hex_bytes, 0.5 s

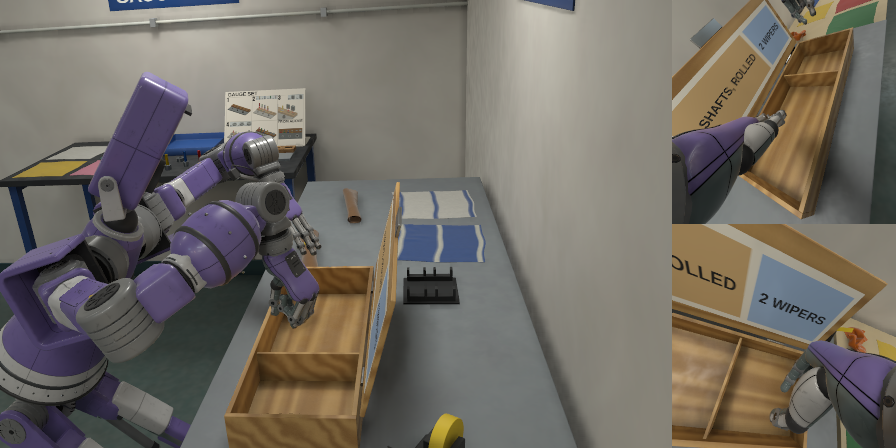R -126 555 973, -38 91 19, 81 42 -40, 14, tips 15 26 124, 15 67 125, 6 43 74, -10 40 66. L -172 585 1390, -14 98 15, -68 -21 71, 30, tips 55 -104 74, 27 -143 97, 5 -153 102, -18 -145 97. Base. Camera 1628, -2 37 93, 100 6 0

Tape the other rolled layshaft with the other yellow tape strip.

800800800800800800D99800800800800800800800800800800800800800800800800800800B158008008008008008008008008008008008009443E1804
